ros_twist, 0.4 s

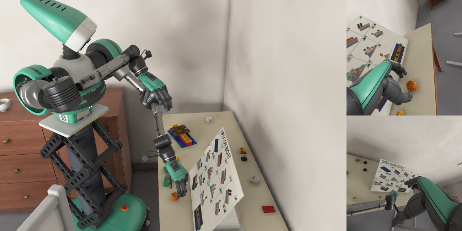R 428 40 1136, 0 -1 -100, 100 0 0, 96, tips 15 -12 123, 21 106 124, 4 106 125, -13 107 122, -28 104 102. L 544 -32 768, 0 0 -100, -92 40 0, 50, tips 15 -14 124, 24 -79 125, 6 -79 125, -10 -40 66, -21 -39 60. Base. Camera 1018 -864 1700, -43 75 -50, 87 49 -2

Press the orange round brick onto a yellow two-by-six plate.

right_twist: {linear: {x: 0.000, y: 0.000, z: 0.000}, angular: {x: 0.00, y: 0.00, z: 0.00}}
right_gripper: {position: 0.096}
right_thumb: {thumb_x: 0.000, thumb_y: 0.000, thumb_z: 0.000}
right_index: {index_x: 0.000, index_y: 0.000, index_z: 0.000}
right_middle: {middle_x: 0.000, middle_y: 0.000, middle_z: 0.000}
right_ring: {ring_x: 0.000, ring_y: 0.000, ring_z: 0.000}
right_little: {little_x: 0.000, little_y: 0.000, little_z: 0.000}
left_twist: {linear: {x: -0.002, y: 0.001, z: -0.018}, angular: {x: 0.00, y: 0.00, z: 0.00}}
left_gripper: {position: 0.049}
left_thumb: {thumb_x: 0.000, thumb_y: -0.004, thumb_z: 0.001}
left_index: {index_x: 0.000, index_y: 0.000, index_z: 0.000}
left_middle: {middle_x: 0.000, middle_y: 0.000, middle_z: 0.000}
left_ring: {ring_x: 0.000, ring_y: 0.000, ring_z: 0.000}
left_little: {little_x: 0.000, little_y: 0.000, little_z: 0.000}
cmd_vel: {linear: {x: 0.000, y: 0.000}, angular: {z: 0.000}}
